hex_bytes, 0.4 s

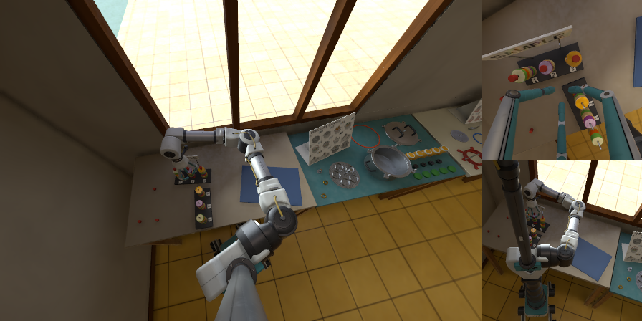R -320 897 390, 0 100 0, 72 0 -69, 33, tips 0 -23 200, 19 11 200, -20 12 200. Base. Camera 1093, -1 88 47, 100 1 0

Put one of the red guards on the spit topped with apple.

7D77FB7FE7FF80A800CF28008008008008008008008008007B4BBB7C2
